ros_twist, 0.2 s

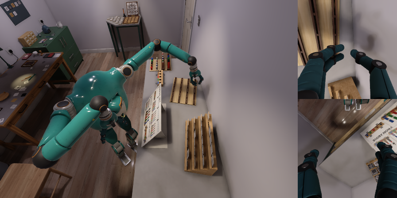R 352 -119 366, 0 0 -100, 0 100 0, 126, tips 0 -75 146, 12 74 147, -12 74 147. L 406 680 157, 29 17 -94, 81 47 34, 13, tips 0 15 145, 12 -15 147, -12 -15 147. Base. Camera 779 -223 1041, -49 43 -76, 73 68 -8

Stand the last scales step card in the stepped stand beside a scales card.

right_twist: {linear: {x: 0.000, y: 0.000, z: 0.000}, angular: {x: 0.00, y: 0.00, z: 0.00}}
right_gripper: {position: 0.126}
right_thumb: {thumb_x: 0.000, thumb_y: 0.000, thumb_z: 0.000}
right_index: {index_x: 0.000, index_y: 0.000, index_z: 0.000}
right_middle: {middle_x: 0.000, middle_y: 0.000, middle_z: 0.000}
left_twist: {linear: {x: -0.135, y: 0.193, z: -0.036}, angular: {x: 0.05, y: -0.11, z: -0.05}}
left_gripper: {position: 0.014}
left_thumb: {thumb_x: 0.000, thumb_y: 0.000, thumb_z: 0.000}
left_index: {index_x: 0.000, index_y: 0.000, index_z: 0.000}
left_middle: {middle_x: 0.000, middle_y: 0.000, middle_z: 0.000}
cmd_vel: {linear: {x: 0.000, y: 0.000}, angular: {z: 0.00}}
